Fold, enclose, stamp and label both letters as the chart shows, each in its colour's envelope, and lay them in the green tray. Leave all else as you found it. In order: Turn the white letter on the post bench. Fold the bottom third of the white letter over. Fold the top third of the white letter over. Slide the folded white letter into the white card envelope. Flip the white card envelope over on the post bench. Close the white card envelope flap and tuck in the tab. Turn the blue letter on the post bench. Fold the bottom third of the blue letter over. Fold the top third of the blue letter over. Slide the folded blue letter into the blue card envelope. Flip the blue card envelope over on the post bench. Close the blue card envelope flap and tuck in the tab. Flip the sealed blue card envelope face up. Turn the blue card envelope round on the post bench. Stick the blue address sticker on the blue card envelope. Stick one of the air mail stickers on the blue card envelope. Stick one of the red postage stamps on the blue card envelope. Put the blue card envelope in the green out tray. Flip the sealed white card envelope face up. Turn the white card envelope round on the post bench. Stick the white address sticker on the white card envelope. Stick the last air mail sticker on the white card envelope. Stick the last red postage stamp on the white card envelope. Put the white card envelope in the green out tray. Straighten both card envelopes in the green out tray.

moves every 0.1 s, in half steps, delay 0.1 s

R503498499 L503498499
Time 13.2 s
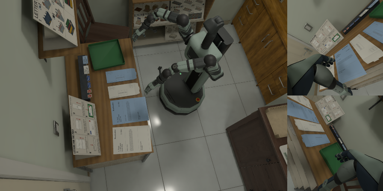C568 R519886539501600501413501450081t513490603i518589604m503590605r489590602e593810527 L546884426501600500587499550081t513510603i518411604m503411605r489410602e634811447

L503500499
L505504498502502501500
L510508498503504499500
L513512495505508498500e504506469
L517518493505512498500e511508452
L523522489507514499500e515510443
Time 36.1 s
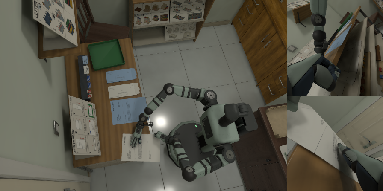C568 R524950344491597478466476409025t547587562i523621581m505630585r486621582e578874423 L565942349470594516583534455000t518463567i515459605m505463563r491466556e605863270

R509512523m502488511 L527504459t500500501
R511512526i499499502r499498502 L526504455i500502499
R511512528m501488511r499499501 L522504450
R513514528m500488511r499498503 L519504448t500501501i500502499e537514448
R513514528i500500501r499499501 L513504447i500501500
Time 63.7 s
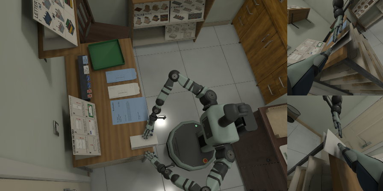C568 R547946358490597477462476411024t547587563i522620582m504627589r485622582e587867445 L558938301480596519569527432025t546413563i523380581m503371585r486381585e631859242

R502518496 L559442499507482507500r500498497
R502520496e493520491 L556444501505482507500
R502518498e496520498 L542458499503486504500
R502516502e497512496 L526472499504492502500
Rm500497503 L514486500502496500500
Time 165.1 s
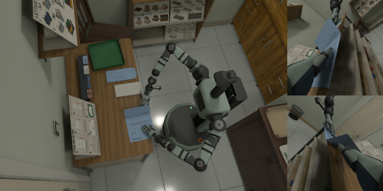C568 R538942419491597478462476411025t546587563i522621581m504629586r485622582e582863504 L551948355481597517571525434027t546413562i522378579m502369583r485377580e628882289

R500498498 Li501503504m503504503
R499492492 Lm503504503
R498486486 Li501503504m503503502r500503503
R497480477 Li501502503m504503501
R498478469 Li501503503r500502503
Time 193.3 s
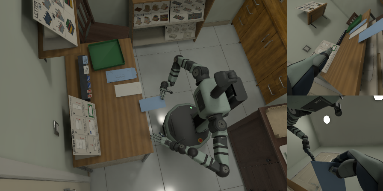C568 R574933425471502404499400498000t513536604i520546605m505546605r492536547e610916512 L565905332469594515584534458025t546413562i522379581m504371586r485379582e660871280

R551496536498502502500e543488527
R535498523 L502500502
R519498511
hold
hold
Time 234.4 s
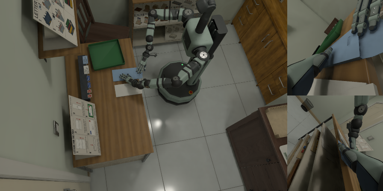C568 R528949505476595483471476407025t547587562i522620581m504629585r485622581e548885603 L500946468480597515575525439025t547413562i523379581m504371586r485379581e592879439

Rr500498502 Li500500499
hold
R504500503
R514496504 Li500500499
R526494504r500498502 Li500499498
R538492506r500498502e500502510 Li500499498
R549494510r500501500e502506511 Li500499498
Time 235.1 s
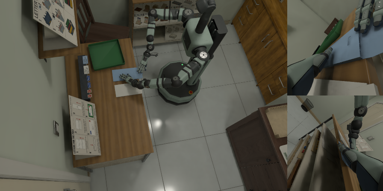C568 R532948505476596483471476407025t547587562i522620581m503629585r485620583e548884605 L500946468480597515575525439025t547413562i523380582m504371586r485379581e592879439

R559502511e503510509 Li500499497
R553510509r500501499 Li500499497m497514513
R536516506r500500499 Li500499496
R516522503r500501498 Li500498496
R504530501r500502497 Li500498495
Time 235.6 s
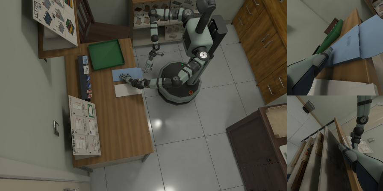C568 R544950508476596483471476407025t547587562i522620581m503629585r485620584e549887606 L500946468480597515575525439025t547413562i523379581m504371585r485378581e592879439

R496526499r500502497 Li500500501
R490516498 Li500502503
R484508497 Li500502503
R474502496 Li500501502
R472496496r500502497 Li500501501r500500501
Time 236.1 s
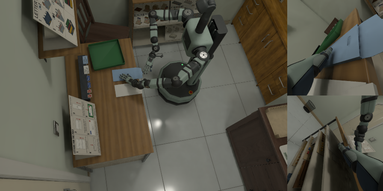C568 R542955507476596483471476407025t547587562i522620581m503629585r485620585e549889605 L500946468480597515575525439025t547413562i523379581m504371585r485378581e592879439

R474492496 Li500501501
R480484497
R486474498e498488500
R490468498e498484500 Li500501501m496515513r500499499
R488468498e498484500
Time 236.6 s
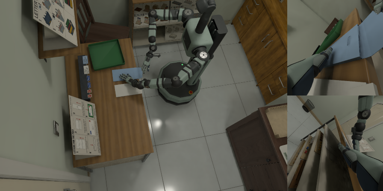C568 R536952506476596483471476407025t547587562i522620581m503629585r486619585e549887605 L500946468480597515575525439025t547413562i523379581m504371585r485378582e592879439

R486470498501500496500r499503496 Li500501502m496516513r500500499
R488474498500500486500 Li500500501r500501501
R486478496502500478500r498504494 Li500501501
R481482495504500474500r498504494 Li500500499m497516514
R474486496507498479500r498504494 Li500500499m497515513
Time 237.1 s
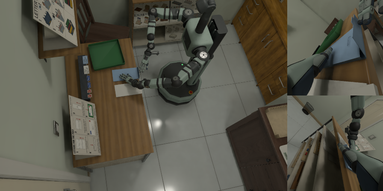C568 R533944505487598484468481407025t547587562i522620581m503629585r486619585e548880603 L500946468480597515575525439025t547413562i522380582m503372586r485378582e592879439

R468490497510498485500r498504494 Li500501501
R466494497511496494500r498503494 Li500500501m497515514
R466498497509498497500r498503494
R470504497r498503494 Lm497516514
R474506496r498503493 Li500501501m497516514
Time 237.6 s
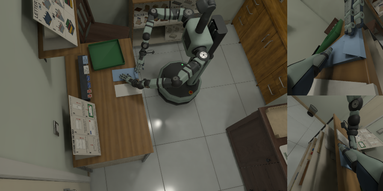C568 R525942504497600492469491405025t547587562i522620581m503629585r485622582e547876597 L500946468480597515575525439026t547413562i523379581m504371585r485378582e592879439

R478508497500500500500r499504492 Li500502502
R484510499r501501498 Li500502502
R490514500r501498503e499516492 Li500501500
R496518499m499498502r501498504 Li500500499
R498520500r501497504
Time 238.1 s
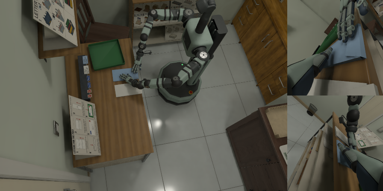C568 R521944504497600492469491405025t547587562i522620581m504630584r484625577e547878595 L500946468480597515575525439025t547413562i522380582m503371586r485378582e592880439

R498520500m500497504r501498503
R500520502m500498503
R502518502i499499502m500497504r500499501 Li500500501
R506516501i499499502m500495506r500498502
R508514501i499498503m500494507
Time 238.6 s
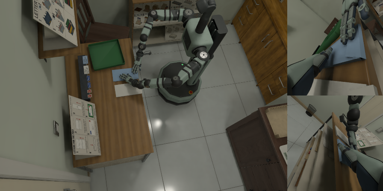C568 R520946504496599489469488406028t547587562i523623578m504632581r485623580e547880596 L500945468480597515575525439025t547413562i523379581m503371586r485378582e592880439

R510514504i499497504r500499502 Lm498515513
R514514504m501494508r501498502
R517514505i500496505m502493508r501498503 Li500500499
R519512505i501496505r501497504
R519514505i502496505m504492509 Li499500500
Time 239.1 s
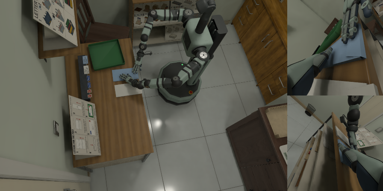C568 R522946504496599489468488406028t547587562i521623578m501633581r484623580e547880597 L500946468480597515575525439025t547413562i523379581m504371586r485378582e592880439

R519514505i503496505m504491510r502497504 Li500500501
R519514505i503495506m505491511 Li500500501
Rm505491510r502497503
R515514506i503495506m506490511r502497503
Ri504495506m506488512
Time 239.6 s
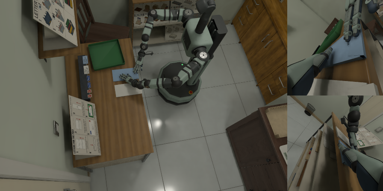C568 R524946504496599489467488406027t547587562i521622579m500631582r484623581e547880598 L500946468480597515575525439025t547413562i522379581m504371586r485378582e592880439

Rm507488512r502496504 Li500503503
Ri504495505m507488513r502496504 Li500501500
Ri503494506m508488512 Li500502502
R509512506m508488512r502496504 Li500500499m497514513
R510498504m508487512r501496504
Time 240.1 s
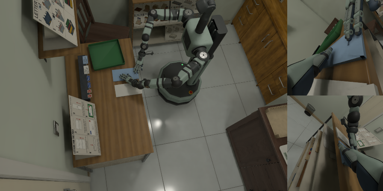C568 R524945504495599488467487406025t547587562i523620581m502630584r486621582e547879598 L500946468480597515575525439025t547413562i522380582m504371586r485378582e592880439

R513478510i501495504m508487512
R517460519r500500501e500474512
R521446534i498503497m503491507r499503498 L512516498i500499500
R526438551502500500500i498505496m497503498r498504496 L526516502i500500501
R523440569498504502500i498505496m494507494 L540516504
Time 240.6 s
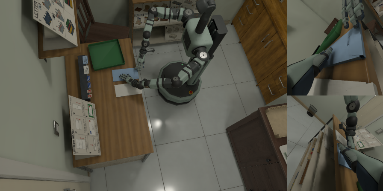C568 R528937508497600491469491405017t547587562i524616585m510617596r487619585e547874602 L500946468480597515575525439026t547413562i522379580m503371585r485378581e593879439

R511448581494508501500i499502498m494509493 L550514506
R500458587491512503500m496508492e528490594 L549510508m501515514
R494462590491514505500e534502593 L541502507i501500500r501500500
R491466592491516505500 L528490504i500501500r500501500
R489466591491516505500m500501499 L518474501m504514512
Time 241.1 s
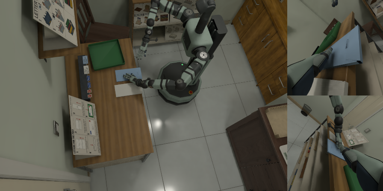C568 R529924529493599486461484409024t547587562i522620582m504628587r485621582e554869626 L509945470481597514576524440025t547413562i522379581m498372587r485378582e600877433

R489466591491514505500 L521462495500500500500m504513511e521486485
R492464590491514505500 L539452486505500509500m504509507e550492466
R494464588491516505500 L559450475507500517500i500500501m503495496
R494464588491516505500 L576454466510500524500m502489491r500500501
R492466588491514505500 L585460463514500527500i500499500m501488490
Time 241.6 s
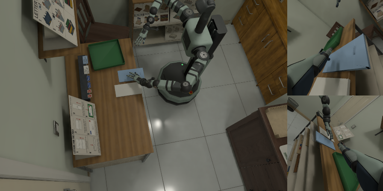C568 R526914557485596478448474419025t547587562i522621581m503629586r485621582e575869653 L520933466473595518574532441019t547413562i522380581m503384597r485379582e618874422

R491468584491514505500 L585462463516500529500m500492492r500499500
R493474570493512505500 L580464466514500527500m500494494
R494482550495508503500 L576466468512500524500i500501500
R497490530496504501500 L565472474511500522500
R498496514498502500500 L548480481508500515500r500500499
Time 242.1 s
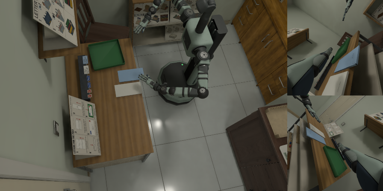C568 R524907575478594474441466427025t547587562i522621581m503629586r485621582e589871662 L541923457451582529563557447025t547413562i522380582m504371586r485378581e647877418

L528488488505500509500
R500500500 Lr500501500
hold
Lr500500501
L502498500
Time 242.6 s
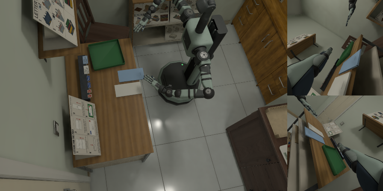C568 R523906576478594474441466427025t547587562i522621581m503629586r485621582e589871662 L545921455446578531560562449025t547413562i522380581m504371586r485379582e652877418

hold
hold
R504498501
R504496501
hold
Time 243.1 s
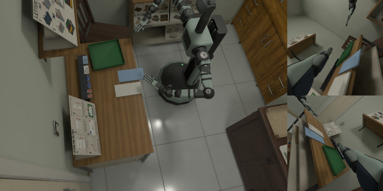C568 R524906576478594474441466427025t547587562i522621581m503629586r485621582e589871662 L545921455446578531560562449025t547413562i522380581m504371586r485378582e652877418

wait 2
Lt502501501i500501502r500499498
Lt514514508i499507508m500505504r501500500
Lt518538524i497516516m500513511r501507507
Lt503562536i496524518m500526516r503515513
Lt469577536i496524516m500533515r503523516
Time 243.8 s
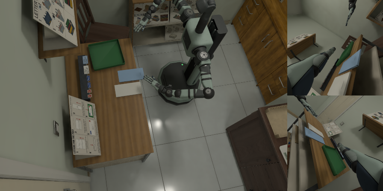C568 R524906576478594474441466427025t547587562i522621581m503629586r485621582e589871662 L545921455446578531560562449036t562432575i521389591m504379593r486381585e652877418

Lt451567521i498518509r503524514
Lt458542507m500515503r502518508
Lt477521498r501511504
hold
Lt496504498
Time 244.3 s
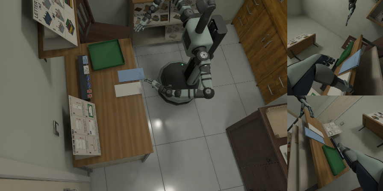C568 R524906576478594474441466427025t547587562i522621581m503629586r485621582e589871662 L545921455446578531560562449081t517507605i518411604m504410605r489409601e652877418

Lt497500500i500501501m499501500r500502500
L503508507505502509500t498496501i500509502m499505501r500505500
L506522515509504522500t499492501i500513501m500508500r500508500
L508538524513506534500t500490501i500514501m500511500r500510500
R502500500 L509550530515506543500t500489500i500510500m500511500r500511500
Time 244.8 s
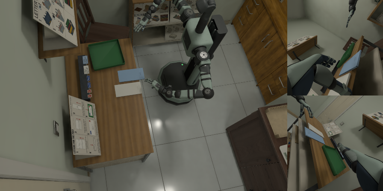C568 R524906576478594474441466427025t547587562i522621581m503629586r485621582e589871662 L545924457439570536552570451073t513505605i518422606m503416605r489416602e648879418

L509556534518508550500t500489500i500509500m500511500r500511500
L508558540520508552500t500489500i500510500m500511500r500511500e403600525
L503554545519508548500t500489500i500511500m500511500r500511500e418620542
L488542547514506537500t500489500i500505500m500511500r500511500e441616549
L473524542510504524500t500495500i500505500m500505500r500505500e460586546
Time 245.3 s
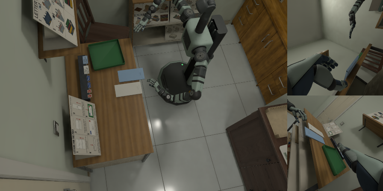C568 R524906576478594474441466427025t547587562i522621581m503629586r485621582e589871662 L546936465420535549517591463045t513490605i518435606m503431605r490431602e630897423

L462510536t500497500i500502500m500505500r500504500e471550532
L459502530t500500499i500501500m500501500e472522520
L457498528t500494499i500504499m500502500e471512518
L459498526t499500500i500501500
L468498521t500500501i500501500
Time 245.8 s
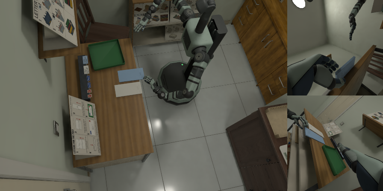C568 R524906576478594474441466427025t547587562i522621581m503629586r485621582e589871662 L535939476418524552507594467030t513482604i518441605m503439605r490439602e620911432

L479498517500500502500t500500501i500498500
L491498509t500499500i500499500
hold
hold
Lt500498500i500501500m500501500
Lt500495500i500505500m500504500r500504500
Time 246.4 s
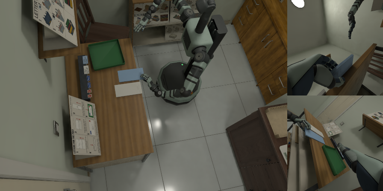C568 R524906576478594474441466427025t547587562i522621581m503629586r485621582e589871662 L531939479418524552506594467030t512482604i518440605m503439605r490439602e618912433

Lm500505500
Lt500495500i500505500m500505500r500504500
Lt500496500i500505500m500505500r500504500
Lt500496500i500505500m500505500r500504500
Lt500496500i500506500m500505500r500504500
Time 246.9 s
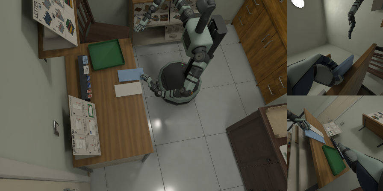C568 R524906576478594474441466427025t547587562i522621581m503629586r485621582e589871662 L531939479418524552506594467016t513475605i518447606m503446605r490445602e618912433

Lt500496500i500506500m500505500r500504500
Lt500496500i500506500m500505500r500504500
Lt500495500i500505500m500505500r500504500
Lt500501500i500501499m500505500r500504500
Lt500498500i500503499m500501500r500505500
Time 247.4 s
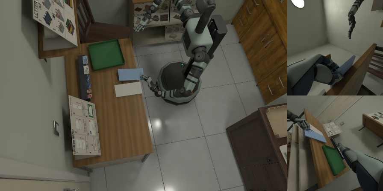C568 R524906576478594474441466427025t547587562i522621581m503629586r485621582e589871662 L531939479418524552506594467008t513472605i518451607m503452606r490450602e618912433

Lt501490497i499509497m500502499r500507500
Lt502480492i499514495m500504497r500507500
Lt503473488i499518493m501507496
Lt502476489i499518492m501508496
Li497519492r501504498
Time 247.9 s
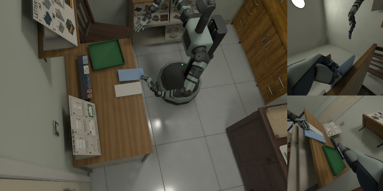C568 R524906576478594474441466427025t547587562i522621581m503629586r485621582e589871662 L531938478418523552506594467004t515469604i521451606m504453605r489457602e618912434

Li494518492m500506497
L502504502498500498500t499476489
hold
hold
L500490498
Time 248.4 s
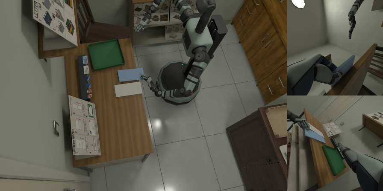C568 R524906576478594474441466427025t547587562i522621581m503629586r485621582e589871662 L531938479418523552506594467003t515468604i513452606m503454605r490458602e618912434

L500472498t499478490
L499450494492502499500t498481492r500502499
L500430490482504497500t497486494i503515494m500504498r500501500
L501416482468508495500t497484494
L502408476455512493500t498482492i503517493m500505498e544390454
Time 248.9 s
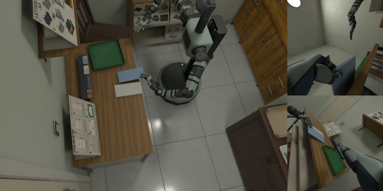C568 R524906576478594474441466427025t547587562i522621581m503629586r485621582e589871662 L530927477419530551507590458002t514468604i514452606m503454605r490459602e620901427

L505416458447514491500t498480491i502518492m501506497r500503499
L510434439444516493500t499479490r501504498
L512452423442516493500t498479490
L513464417442516495500m500506497
L516472413442514497500
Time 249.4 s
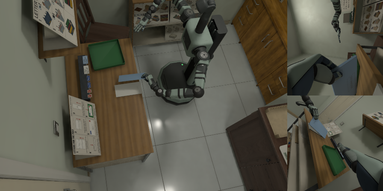C568 R524906576478594474441466427025t547587562i522621581m503629586r485621582e589871662 L532909459428559536501553415002t514468603i515452606m504454605r490459602e633873418

L518478414441514499500
L518484416441516499500
L517488418441516499500
L516492428445514499500t497480491i502519492
L514496437451514500500
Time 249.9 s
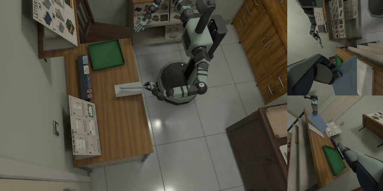C568 R524906576478594474441466427025t547587562i522621581m503629586r485621582e589871662 L537907436430571511488503401002t514468603i515452606m504454605r490459602e632857421

L512500439453514501500
L513502433449514500500
L518504426445516499500
L521512420441516501500
L523518421441514501500
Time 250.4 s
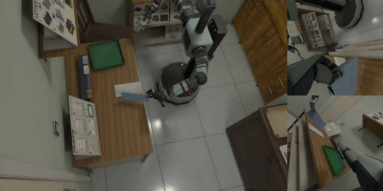C568 R524906576478594474441466427025t547587562i522621581m503629586r485621582e589871662 L540908416429569486475457413002t514468604i516452606m504454605r490458602e624836432

L525524423441512501500
L524532429439510502500
L519550446439510504500
L515572468443512503500t496479491i500517492
L511582484451510502500e372558579
